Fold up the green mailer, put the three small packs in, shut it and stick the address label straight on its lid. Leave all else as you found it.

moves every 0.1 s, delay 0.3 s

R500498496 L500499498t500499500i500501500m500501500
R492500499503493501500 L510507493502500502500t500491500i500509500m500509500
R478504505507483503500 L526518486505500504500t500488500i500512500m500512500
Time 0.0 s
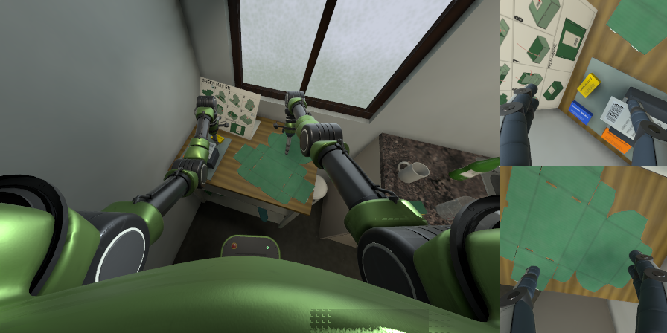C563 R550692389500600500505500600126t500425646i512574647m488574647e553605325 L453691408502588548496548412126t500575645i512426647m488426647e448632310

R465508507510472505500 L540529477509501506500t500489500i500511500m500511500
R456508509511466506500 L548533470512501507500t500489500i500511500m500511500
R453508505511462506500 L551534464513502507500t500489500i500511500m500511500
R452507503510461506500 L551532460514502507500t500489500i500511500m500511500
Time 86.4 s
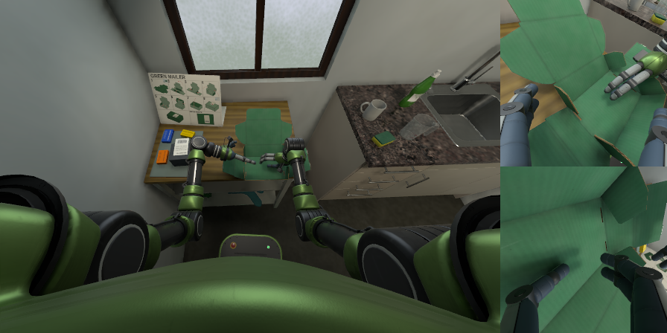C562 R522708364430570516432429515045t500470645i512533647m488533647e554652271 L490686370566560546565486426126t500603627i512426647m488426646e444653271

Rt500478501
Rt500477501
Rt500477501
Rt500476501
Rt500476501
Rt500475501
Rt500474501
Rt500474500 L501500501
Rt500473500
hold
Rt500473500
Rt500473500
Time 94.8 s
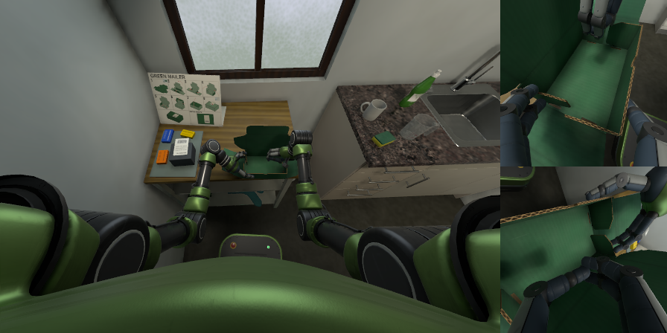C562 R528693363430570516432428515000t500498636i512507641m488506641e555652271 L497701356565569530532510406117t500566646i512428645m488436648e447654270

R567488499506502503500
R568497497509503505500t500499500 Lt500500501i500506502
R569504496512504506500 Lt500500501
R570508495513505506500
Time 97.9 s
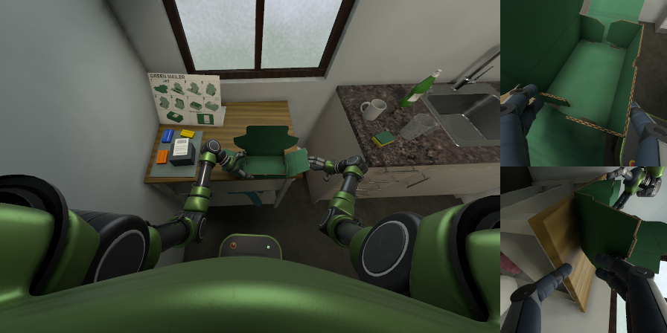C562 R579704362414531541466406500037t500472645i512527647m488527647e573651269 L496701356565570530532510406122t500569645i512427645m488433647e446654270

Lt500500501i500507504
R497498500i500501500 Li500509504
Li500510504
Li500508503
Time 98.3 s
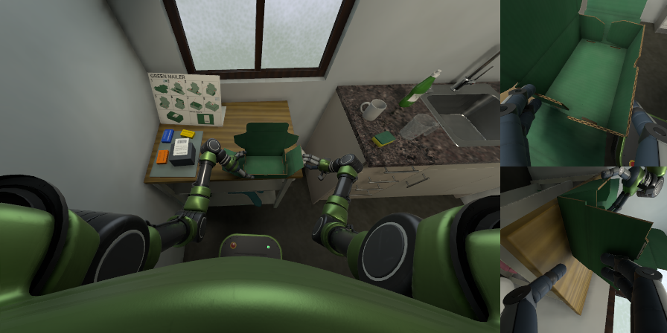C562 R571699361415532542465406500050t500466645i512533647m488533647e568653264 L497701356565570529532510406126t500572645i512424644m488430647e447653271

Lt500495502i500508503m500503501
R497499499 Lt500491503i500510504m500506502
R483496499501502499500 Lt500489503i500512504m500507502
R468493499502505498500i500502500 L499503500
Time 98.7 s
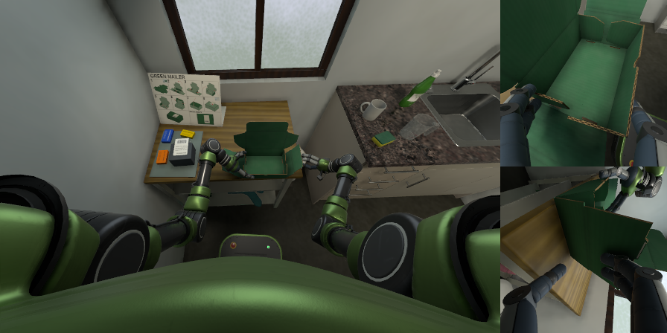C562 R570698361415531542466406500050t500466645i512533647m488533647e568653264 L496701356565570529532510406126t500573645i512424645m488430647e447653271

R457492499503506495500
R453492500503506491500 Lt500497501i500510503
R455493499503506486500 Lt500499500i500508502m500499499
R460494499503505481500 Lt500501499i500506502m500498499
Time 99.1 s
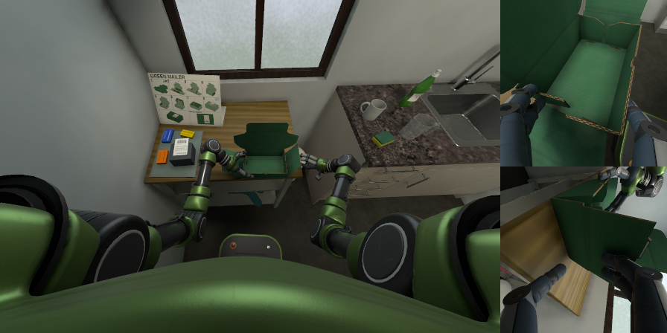C562 R566698361416531544465406500050t500466645i512533647m488533647e565654262 L496701356565570529532510406118t500566647i512426646m488436649e446653271

R468496499503505478500 Lt500502499i500505502m500497499
R476498499503504475500i500501501 Li500504501
R482500498503503474500 Lt500502499
R487502499504503473500 Li500505501m500499499
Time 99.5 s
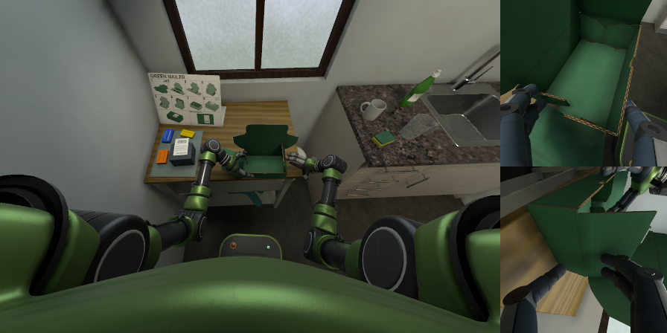C562 R553696362423540550454411500050t500466645i512533646m488533647e559656252 L496701357565570529532509406116t500565648i512428646m488436648e447653271

R489504499503502473500 Lt500502499i500504501m500497499
R491506499503502473500 Lt500502500
R492508499502501473500 Lt500501500i500505502m500500499
R492510500501501472500 Lt500501500i500504502m500498500
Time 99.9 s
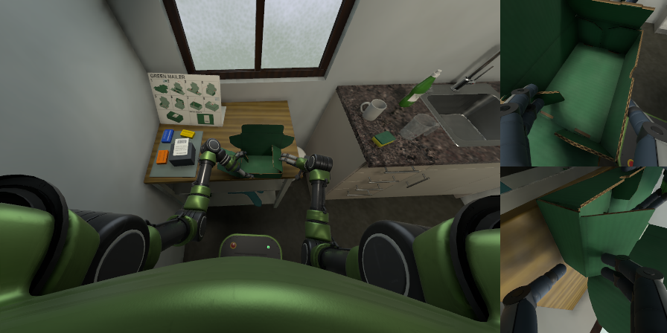C562 R547696361438557554432426500050t500466645i512534646m488533647e556656246 L496701357565571529533508406120t500568646i512427645m488433648e447653271

R493513500499500472500i500500501 Lt500502500m500496500
R494515500498499474500 Li500505502m500496500
R496512500497499481500i500498500 Li500506502m500495499
R498508500498499488500 Li500507502
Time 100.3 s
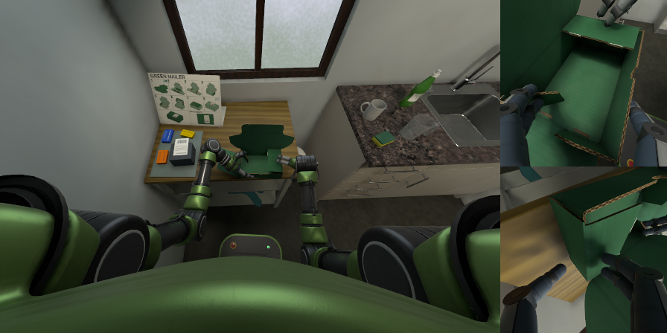C562 R545698361457570557414448500050t500466645i512534647m488533647e555656244 L496701357565571528532508406123t500570646i512426645m488433647e447653272

Li500508503m500495498
Ri500497500 Li500508503m500494498
Ri500497500 Li500509503
Lm500493498
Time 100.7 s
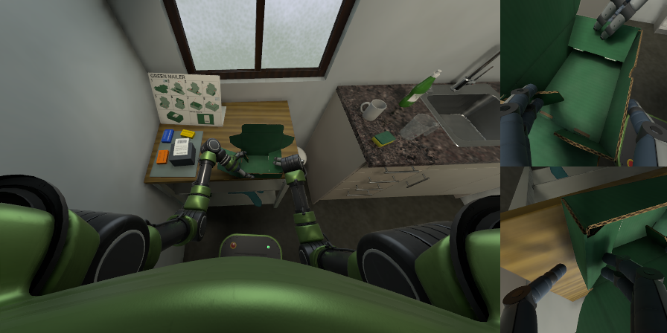C562 R544701362473579555405468500051t500466645i512535647m488533647e555656246 L497701357565570528532508406125t500572646i512426645m488432648e447653272

R500504499t500504500i500499500m500495500 Li500510503
R498506500498501496500t500505500 Li500510503m500493497
R495508500496501492500m500495500 Li500511503
R493510500495501488500t500505500i500499500m500494500 Li500511503
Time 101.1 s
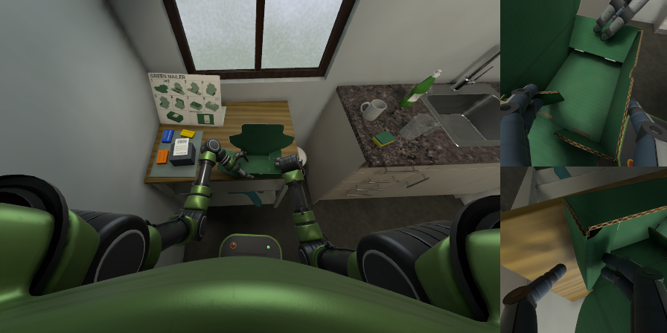C562 R544701362475580555405470500051t500466645i512534647m488533647e555656246 L496701357565570528532508406125t500572646i512427646m488431647e447653272

R494512500495500486500t500505500i500499500m500494500 Li500511503
R494513500496500485500t500505500m500499500 Li500511503
R496513500496500485500t500505500m500501500 Li500511503
R496512500497500485500t500502500
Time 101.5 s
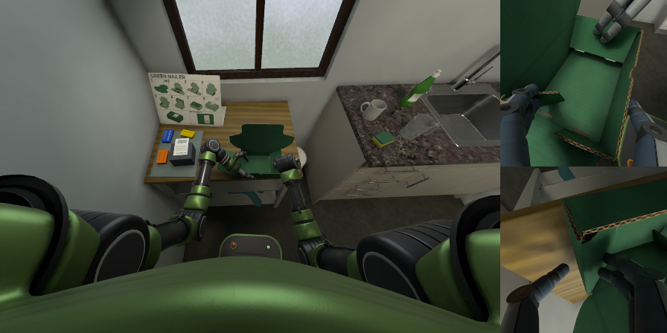C562 R543703362480582553403476501044t500471645i512535647m488528647e554656248 L496701357565570529533508406126t500572646i512428646m488430646e447653272

R496512499497500485500t500505499i500495500m500493499 Li500503501m500499500
R496512499497500485500t500506498m500491498 Li500501501m500501501
R496512499497500485500t500508497i500494499 Li500499501m500502501
R497512499497500486500t500509498i500495499m500494499 Li500498500m500504501
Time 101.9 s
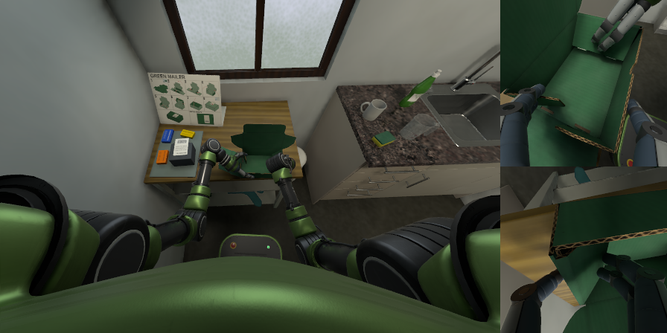C562 R541706362493586550400491502039t500474646i512535646m488527647e552656252 L496702356565571528533508406124t500572646i512436648m488425645e447653271

R499511499498500488500t500509498i500495499 Li500498500m500505502
R501509499498500492500t500510498i500496500m500496500 Li500498499m500507502
R503507499t500510497i500495499m500496499 Li500497499m500508503
Rt500511497i500495499m500495499 Li500497498m500509503
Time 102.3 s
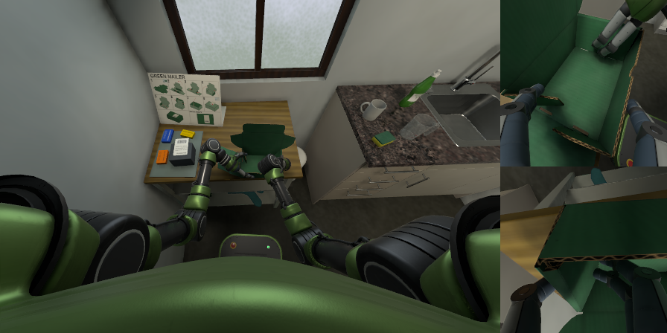C562 R540709362507587548400507502031t500477644i512529646m488520645e550655255 L496702357565571528533508406125t500572646i512434649m488424644e447653272

Rt500511497i500495499m500494499 Li500497498m500509503
Rt500512497i500495499m500493499 Li500497498m500510503
Rt500512496i500494499m500492499 Li500496498m500510503
Rt500513496m500492498 Lm500511504
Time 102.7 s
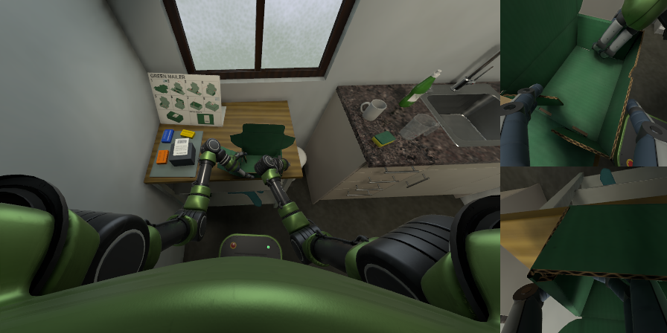C562 R541710362513587548401513501025t500480644i512525645m488518645e549655257 L496702357565571528533508406126t500572646i512433648m488425645e447653272

Li500496499m500511504
Rt500514495i500493498m500491498 Li500496499m500511504
Li500496499m500512504
R501504499499500504500t500516494i500492498m500490498 Li500496499m500512504
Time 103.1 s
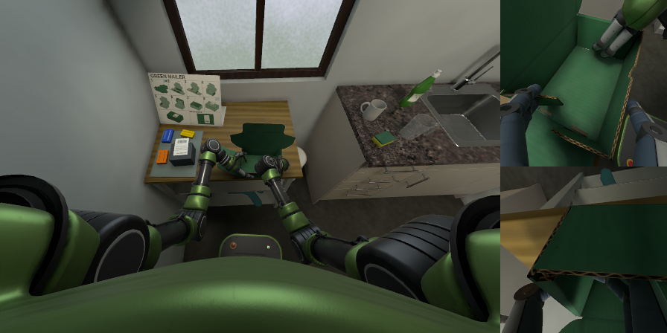C562 R541710362513587548401513501023t500481644i512524645m488517645e549655257 L496702357565571528533508406125t500572646i512431647m488427645e447653272

R502504499499500509500 Lm500513504
R503503499499500513500t500517494i500492498m500489497 Li500496499
R504503499499500514500t500517493i500491497
R503502499499500515500t500517493m500487496 Li500495498
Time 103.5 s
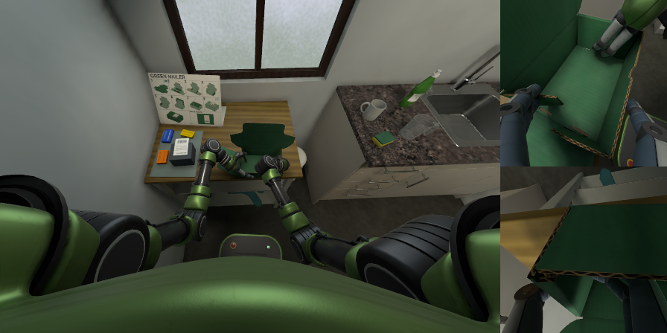C562 R541710362511587548401512501022t500481644i512523645m488517645e550655257 L496701357565571529533508406125t500572646i512431647m488428646e447653272

R503502499499500516500t500519493i500489497m500484495 Lm500513503
R503502499499500517500m500483494 Lm500513504
R503501499500500518500t500517493i500490497m500482493 Lm500514504
R503501499500501520500t500516494i500490497m500481493
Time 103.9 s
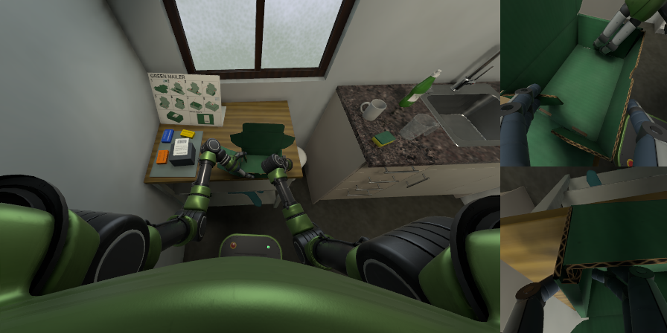C562 R542710362498588548400497501016t500485642i512520644m488516646e551656254 L496702357565571529533508406125t500572646i512430647m488428646e447653271

R503500499500501521500t500516493i500491497m500481492
R504500499500501522500t500515494i500493498m500481492
R504500500500500521500t500516493i500491497m500478490
R503499500500500516500t500516493m500476489 Li500498499m500512503
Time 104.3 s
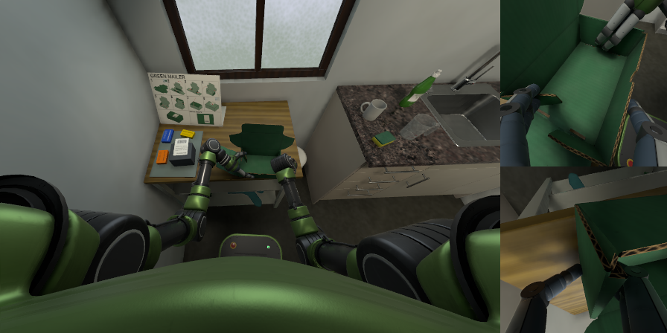C563 R542710362482586547402479501004t500492641i512513643m488513645e553656251 L496702357565571529533508406126t500572646i512429646m488429646e447653271

R502499500t500516492i500489495m500474487 Li500499500
Rt500517492i500488495m500472486 Li500501500m500505501
Ri500487494m500471485 Lm500502500
Lm500501500
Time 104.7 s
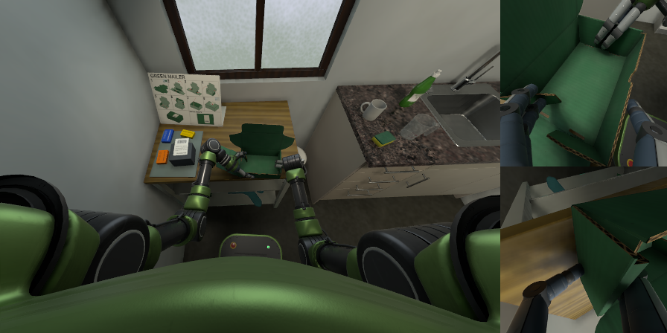C562 R543710362465581547408460501003t500494641i512513644m488515647e554656250 L496701356565571528533508406123t500572646i512427646m488437649e447653271

Rt500518491i500486494m500469484 Li500502501m500499500
Lm500498499
Rt500519490i500485492m500468482 Li500503501m500496499
Lm500495499
